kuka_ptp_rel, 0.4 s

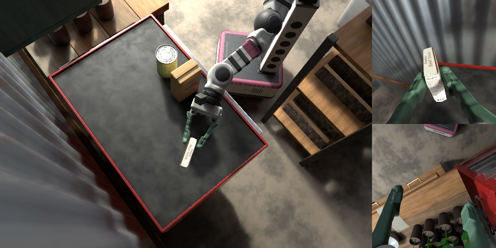R joints 96 1 26 -160 115 -154, 542 30 238, 0 0 -100, 0 100 0, 100. L joints 16 67 34 -8 -28 -101, 345 868 171, 27 92 -28, 96 -28 0, 23. Torso joints 845. Camera 372 1112 1030, 0 -33 -95, -99 -11 4

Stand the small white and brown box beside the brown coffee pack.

R: PTP_REL {A1 0.04, A2 -0.04, A3 0.07, A4 0.00, A5 0.09, A6 0.07}
L: PTP_REL {A1 -13.98, A2 0.20, A3 12.92, A4 -2.82, A5 -0.01, A6 11.26}
L: GRIP(0.0)
